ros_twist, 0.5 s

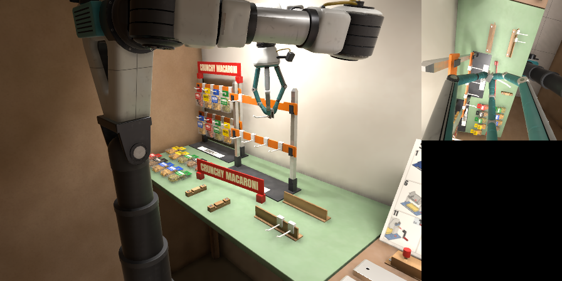R 470 -79 328, 1 -4 -100, -94 34 -2, 8, tips 0 -17 200, 6 3 200, -6 4 200. Base. Camera -286 -738 572, 58 75 -32, 78 -63 -6

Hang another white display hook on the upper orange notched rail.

twist: {linear: {x: 0.111, y: 0.213, z: 0.092}, angular: {x: 0.03, y: 0.03, z: 0.38}}
gripper: {position: 0.000}
thumb: {thumb_x: 0.000, thumb_y: 0.000, thumb_z: 0.000}
index: {index_x: 0.000, index_y: 0.000, index_z: 0.000}
middle: {middle_x: 0.000, middle_y: 0.000, middle_z: 0.000}
cmd_vel: {linear: {x: 0.000, y: 0.000}, angular: {z: 0.000}}
